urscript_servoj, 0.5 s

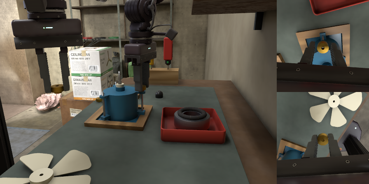R joints 101 50 -128 113 -59 -5 -151, 409 -236 1026, 1 0 -100, -86 -51 0, 22. L joints 58 3 -67 50 -82 -37 113, 526 4 966, 0 0 -100, -25 -97 0, 34. Torso joints 931. Base. Camera 656 -604 1131, -22 93 -29, 98 22 -3
servoj([1.7563, 0.8708, -2.2366, 1.9641, -1.0372, -0.0904, -2.6438]) # right
rq_move(204) # right
servoj([1.0115, 0.0449, -1.1615, 0.8654, -1.4346, -0.6543, 1.9736]) # left
rq_move(177) # left
set_torso([0.931])
set_base([0.000, 0.000, 0.0000])

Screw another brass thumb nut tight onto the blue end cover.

rq_move(255) # right
servoj([0.9810, 0.0387, -1.0948, 0.8625, -1.4494, -0.7206, 2.3055]) # left
rq_move(255) # left
